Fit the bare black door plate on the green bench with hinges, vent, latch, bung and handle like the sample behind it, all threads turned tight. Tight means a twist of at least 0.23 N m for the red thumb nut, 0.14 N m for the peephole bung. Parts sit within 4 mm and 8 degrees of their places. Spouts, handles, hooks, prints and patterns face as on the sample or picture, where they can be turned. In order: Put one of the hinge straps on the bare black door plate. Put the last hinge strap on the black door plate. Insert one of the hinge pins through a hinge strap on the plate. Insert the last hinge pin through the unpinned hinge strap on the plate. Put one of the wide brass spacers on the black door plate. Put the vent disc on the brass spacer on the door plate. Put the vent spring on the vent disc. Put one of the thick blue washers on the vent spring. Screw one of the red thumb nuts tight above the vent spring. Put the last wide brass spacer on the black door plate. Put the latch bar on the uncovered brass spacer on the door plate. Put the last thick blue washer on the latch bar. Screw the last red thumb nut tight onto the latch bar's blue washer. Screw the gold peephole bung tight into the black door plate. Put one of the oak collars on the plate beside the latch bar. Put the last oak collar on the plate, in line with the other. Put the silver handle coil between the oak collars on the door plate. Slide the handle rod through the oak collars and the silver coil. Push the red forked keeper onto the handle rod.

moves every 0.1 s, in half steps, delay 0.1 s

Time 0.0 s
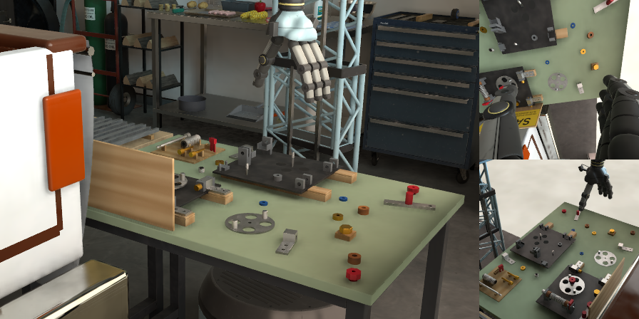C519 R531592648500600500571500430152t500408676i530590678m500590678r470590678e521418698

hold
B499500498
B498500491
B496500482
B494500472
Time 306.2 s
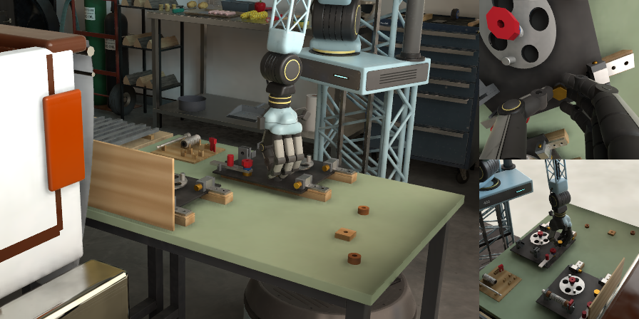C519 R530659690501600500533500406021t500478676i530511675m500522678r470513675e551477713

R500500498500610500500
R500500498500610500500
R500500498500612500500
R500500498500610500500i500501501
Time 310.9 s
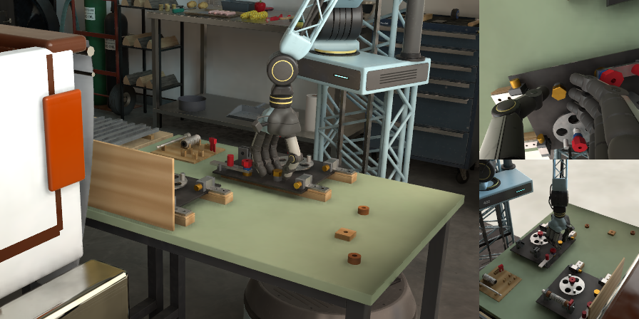C519 R530659690500600500421500562036t500469676i530528678m500529678r470528678e583487700

R500498502498412500500e464482515
R500500500498410500500
R500500500500408500500
R498500500500406500500
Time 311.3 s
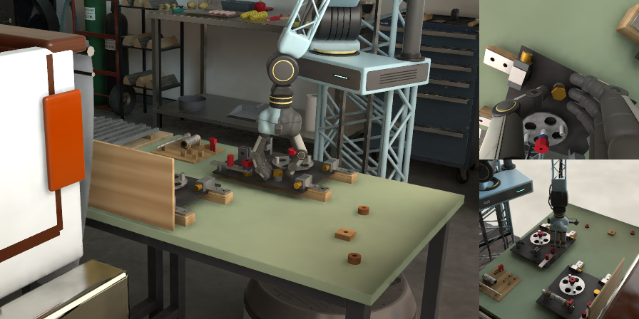C519 R530659690500600500400500498036t500469676i530528678m500529678r470528678e574483703

R500500500500404500500
R498498500500402500500
R500498500500398500500e458488517
R500500500500396498500
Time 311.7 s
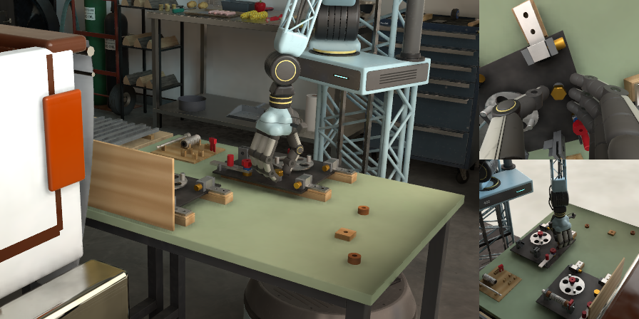C519 R530659690500600500428500430036t500469676i530528678m500529678r470528678e564480708

R500500500500396498500
R498500500500398500500
R500500500500398500500
R502500500500396500500
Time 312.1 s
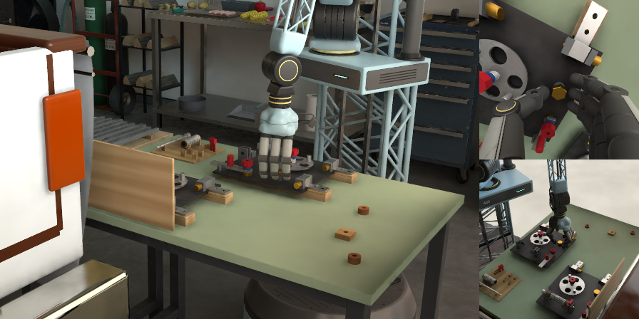C519 R530659690500600500499500400036t500469676i530528678m500529678r470528678e554478711

R500500500500396500500
R500500500500398500500
R502500498500398500500
R502500500500398500500
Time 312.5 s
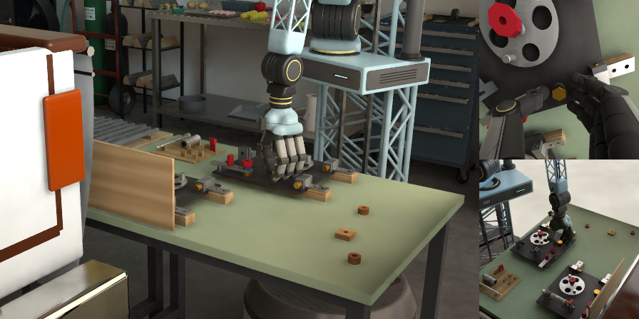C519 R530659690500600500571500429036t500469676i530528678m500529678r470528678e547477714

R500498500500396500500e478498513
R500498500500398500500
R500500502500414500500
R500500502500432500500
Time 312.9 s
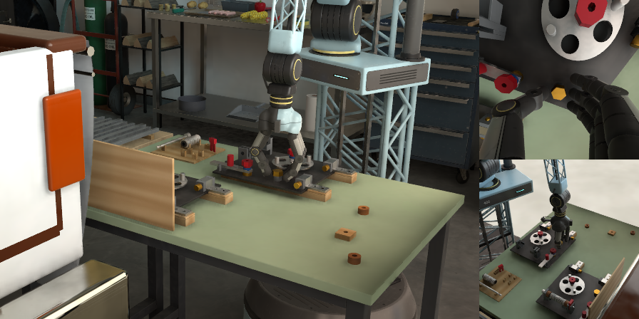C519 R530659690500600500600500496036t500469676i530528678m500529678r470528678e542477717

R500500500500462500500
R502500500500488500500
hold
Rt500502500i500499500m500498500r500499500
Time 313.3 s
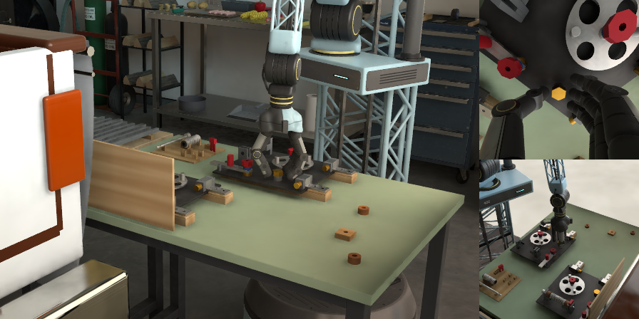C519 R530659690500600500599500514036t500469676i530528678m500529678r470528678e540477718

Rt500505500i500496500m500495500r500495500
Rt500508500i500492500m500495500
Rt500505500i500496500m500495500r500495500
Rt500505500i500495500m500495500r500495500
Rt500499500i500495500m500495500r500495500
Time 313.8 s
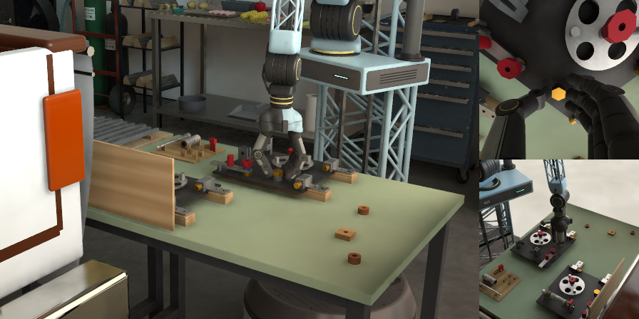C519 R530659690500600500599500513025t500475676i530522678m500523678r470523678e540477718

Rt500503499i500499500m500499500r500499500
Rt500510497i500497499m500496498r500498499
Rt500517494i500495498m500493497r500495498
Rt500518493i500494497m500492496r500494497
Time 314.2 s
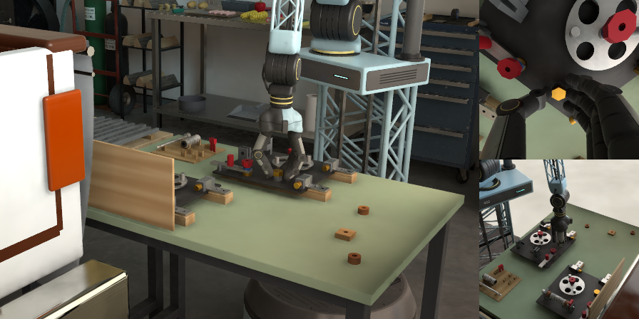C519 R530659690500600500599500513021t500477676i530518677m500522678r470518677e540477718

R502500500500502500500t500517494i500494498m500490497r500494498
R502498500500522500500m500489497r500496499
R502498500500550500500m500488497
R504500500500576500500e522500491
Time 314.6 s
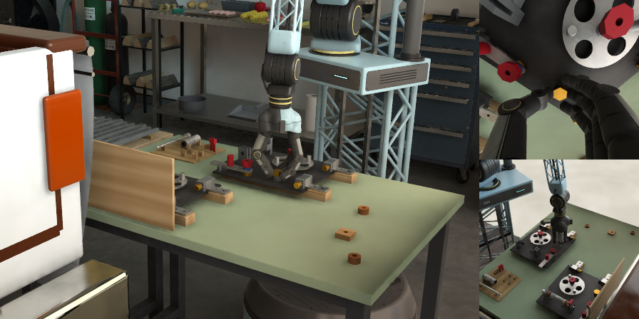C519 R529659690500600500600500495020t500479675i530512675m500523678r470513675e541477717

R504498500500594500500t500514494
R504498500500604500500t500513495e530500487
R502500498500606500500i500501500m500489496r500501500
R502500498500604500500t500512496i500501501m500489497
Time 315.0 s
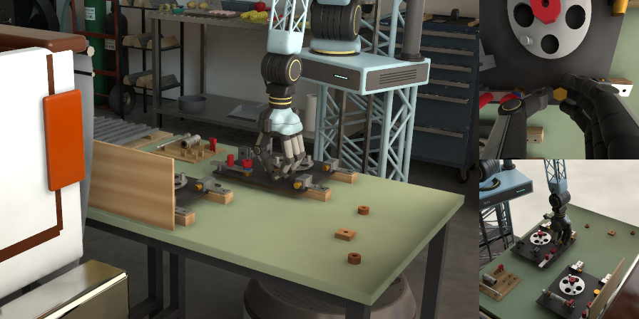C519 R530659690500600500570500429020t500479675i530512675m500522678r470512675e546477715

R502500498500604500500e536502485
R502500498500606500500
R502500498500604500500i500501500r500501501
R500500498500590500500t500511496m500490497
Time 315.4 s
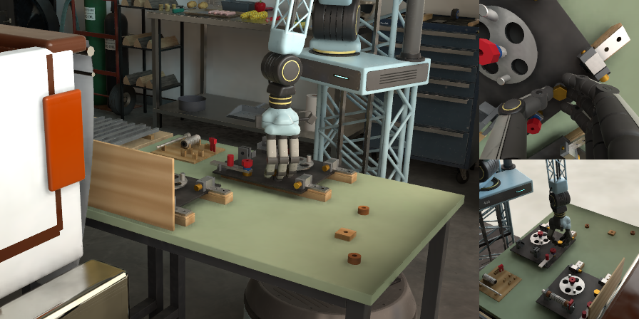C519 R530659690501600500500500400021t500478676i530513676m500522678r470513675e553478712

R500500498500570500500
R500500496500540500500r500501500e526504489
R500500496500514500500t500510496
hold
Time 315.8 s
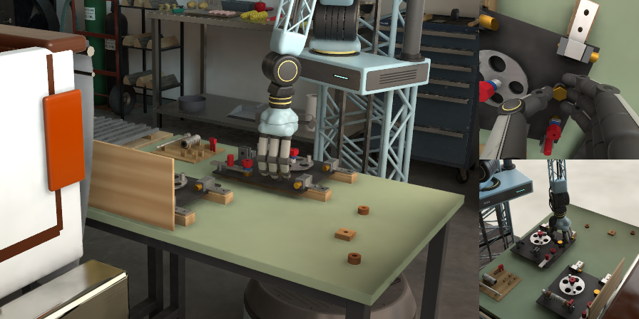C519 R530659690501600500467500406021t500478676i530514676m500522678r470514676e558479710

hold
R498500498500518502500t500511496
R498500498500540502500t500512496r500499500
R500500498500556500500
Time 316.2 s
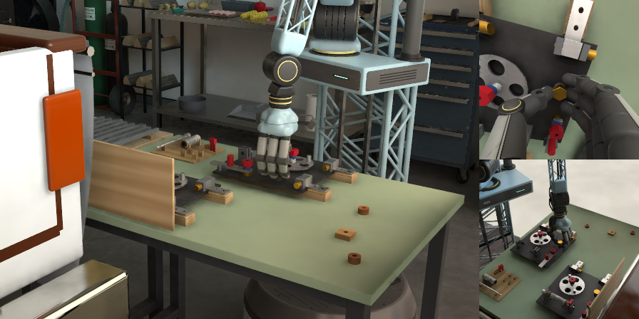C519 R530659690500600500454500411021t500478676i530514676m500522678r470515676e560479709

R498500498500566500500
R498500498500572500500
R498500498500572500500
R498500498500562500500t500511496
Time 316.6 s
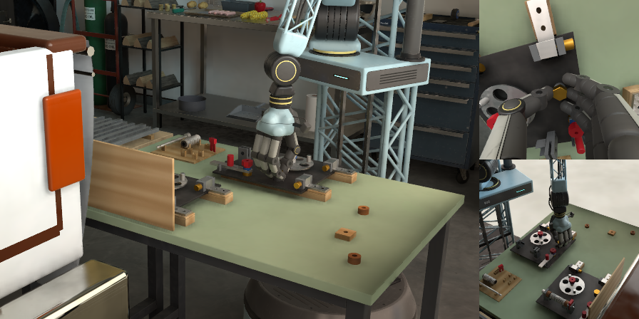C519 R530659691501600500416500445021t500478676i530514676m500522678r470514676e566481707

R498500498500546500500r500501500e530508487
R498500500500526500500
Rt500510496
hold
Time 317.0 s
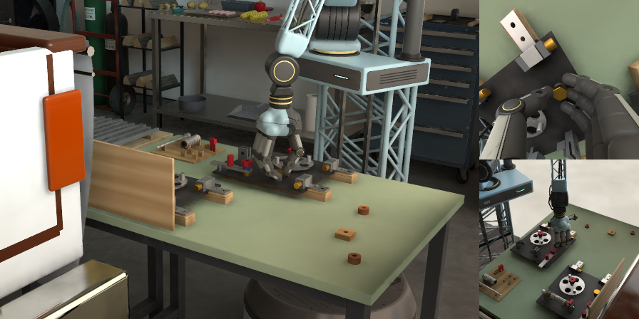C519 R530659691501600500406501465021t500478676i530514676m500522678r470515676e569482705

hold
R496500500500518500500t500511496
R496500500500534500500
R498500500500548500500
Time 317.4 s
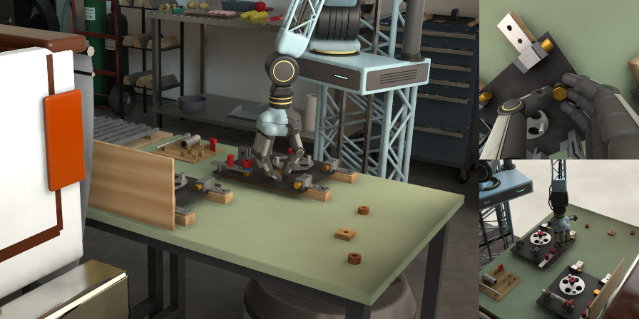C519 R530659690501600500403501476021t500478676i530514676m500522678r470515676e571482704

R498500500500558500500
R498500500500554500500e532512487
R498500500500542500500
R498500500502524502500
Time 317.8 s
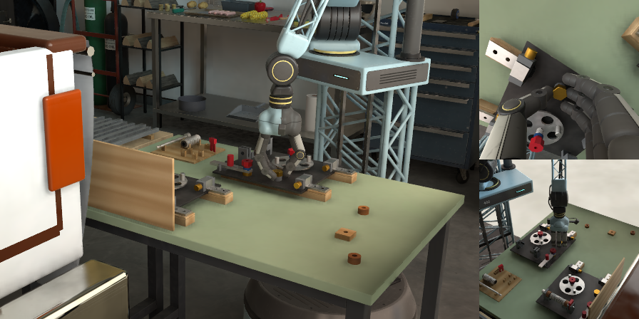C519 R530659690501600500401501512022t500478676i530514676m500523679r470515676e576484702

R496500500
R496500500500506500500m500488496r500499500
hold
hold
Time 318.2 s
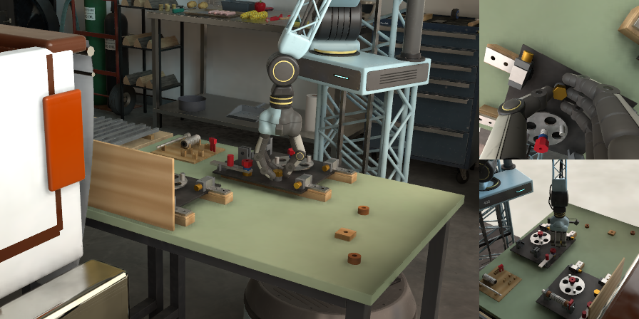C519 R530659691500600500401500514022t500478676i530514676m500523678r470514676e577484702

Rt500509497m500491497
Rt500503499m500497499
Rt500499500m500501500r500501500
Ri500501500
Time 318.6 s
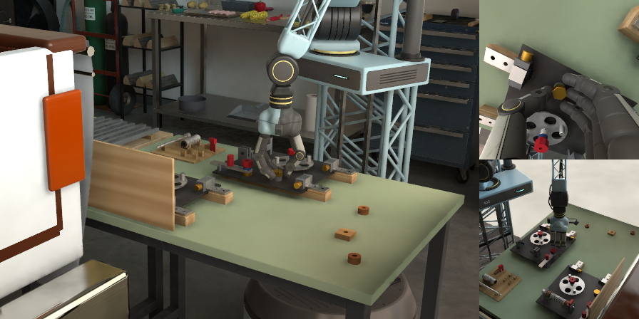C519 R530659691500600500401500515024t500477676i530514676m500524679r470514676e577484702

Ri500502500m500501500r500502500
Rt500500499m500501500r500502500
Rt500498500i500504500m500503500r500504500
Rt500494500i500509501m500506500r500509501
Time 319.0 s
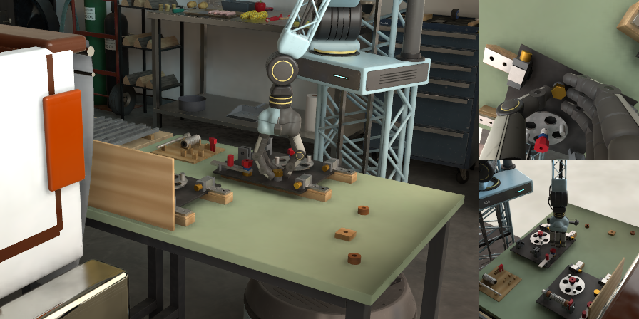C519 R530659691500600500401500516027t500475676i530516676m500525679r470516676e577485702

Rt500492500i500510502m500505500r500510502
Ri500509502m500502500r500509502
Rt500497499
Rt500501500
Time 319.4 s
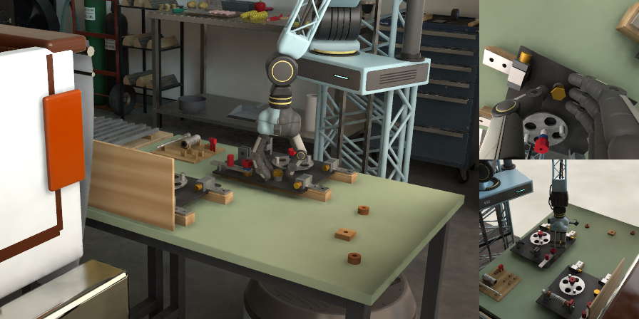C519 R530659690500600500401500517038t500468676i530527678m500529679r470527678e577485702

R500498500i500502500m500499499r500502500
R500488500t500501500
R500474500
R500458502
R500446502
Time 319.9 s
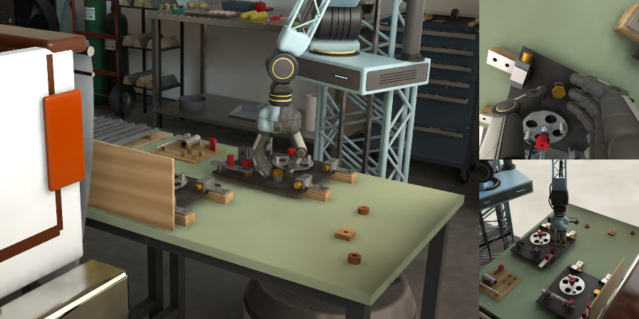C519 R530655690500600500401500517036t500469676i530528678m500528678r470528678e580481705

R500446500
R500454500
R500474500
hold
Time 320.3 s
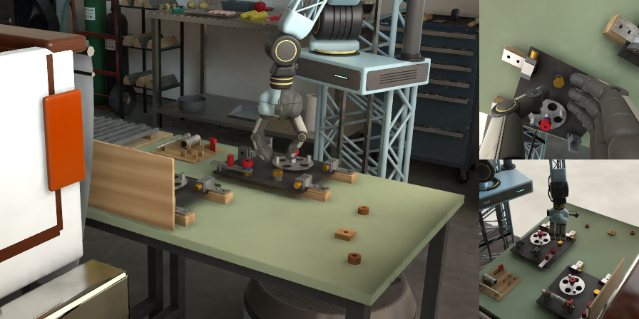C519 R530644690500600500401500517036t500469676i530528678m500528678r470528678e585475712

R500500500
hold
hold
B497500500
